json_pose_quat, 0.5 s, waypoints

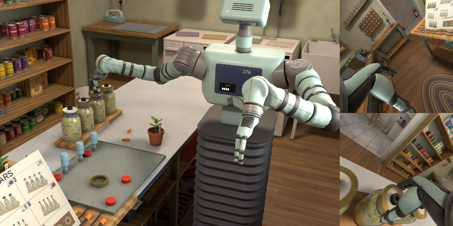R -73 -759 186, -1 1 -100, -51 -86 0, 67, tips 12 0 106, 18 80 106, 4 81 105. L 554 109 323, 0 0 -100, -100 0 0, 81, tips 13 10 103, 18 -89 104, 3 -90 105. Base. Camera 1640 263 901, -87 -31 -39, -34 94 2
{"right": {"position": [-0.073, -0.759, 0.186], "rotation": [0.004, -0.964, 0.267, 0.008], "gripper": 0.067, "thumb": [0.012, 0.000, 0.106], "index": [0.018, 0.080, 0.106], "middle": [0.004, 0.081, 0.105]}, "left": {"position": [0.554, 0.109, 0.323], "rotation": [0.001, -0.707, 0.707, 0.001], "gripper": 0.081, "thumb": [0.013, 0.010, 0.103], "index": [0.018, -0.089, 0.104], "middle": [0.003, -0.090, 0.105]}, "base": [0.000, 0.000, 0.000]}

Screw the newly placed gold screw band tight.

{"right": {"position": [-0.074, -0.762, 0.186], "rotation": [0.008, -0.770, 0.638, 0.013], "gripper": 0.053, "thumb": [0.014, 0.011, 0.107], "index": [0.017, 0.072, 0.107], "middle": [0.004, 0.077, 0.106]}, "left": {"position": [0.554, 0.109, 0.322], "rotation": [0.001, -0.707, 0.707, 0.000]}}
